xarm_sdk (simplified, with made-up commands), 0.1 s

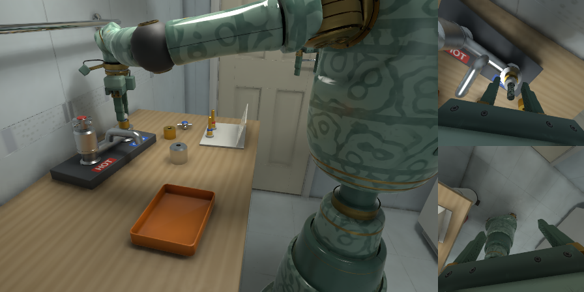R 414 -232 203, 0 0 -100, 0 -100 0, 110. L 528 480 118, 0 0 -100, 85 -52 0, 45. Base. Camera -266 698 409, 72 -53 -45, -58 -81 3
right.set_servo_cartesian([414.3, -231.5, 203.5, 180.0, 0.1, 0.0])
right.set_gripper_position(850)
left.set_servo_cartesian([527.8, 480.2, 117.6, -179.7, -0.1, 58.7])
left.set_gripper_position(346)
base.move(0.0, 0.0, 0.0)

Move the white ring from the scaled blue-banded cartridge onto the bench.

right.set_servo_cartesian([414.1, -231.5, 203.6, 180.0, 0.1, 0.0])
left.set_servo_cartesian([527.2, 480.3, 118.0, -179.8, -0.1, 58.7])
left.set_gripper_position(104)
base.move(-0.1, 0.0, 0.0)
